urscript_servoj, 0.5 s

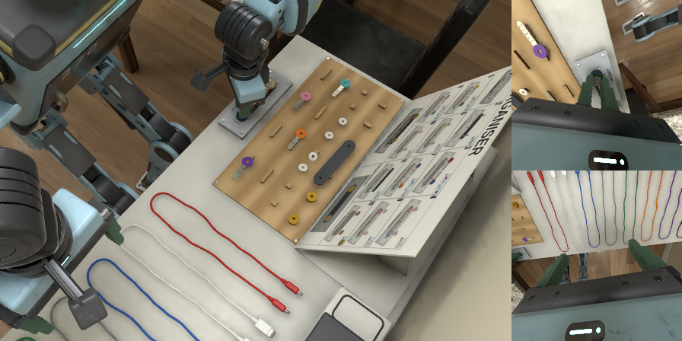R joints 146 65 -82 110 -68 114 -130, 425 -345 272, 0 1 -100, 0 -100 -1, 110. L joints 119 32 -92 129 86 -88 -32, 363 92 39, -1 -1 -100, -78 63 0, 15. Torso joints 345. Base. Camera 660 -363 813, -23 40 -89, 84 53 2
servoj([2.5461, 1.1312, -1.4361, 1.9136, -1.1938, 1.9817, -2.2660]) # right
rq_move(0) # right
servoj([2.0756, 0.5546, -1.6131, 2.2500, 1.5060, -1.5353, -0.5535]) # left
rq_move(220) # left
set_torso([0.345])
set_base([0.000, 0.000, 0.0000])

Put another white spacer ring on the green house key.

servoj([2.0548, 0.5540, -1.6299, 2.2478, 1.4748, -1.5243, -0.5535]) # left
rq_move(233) # left
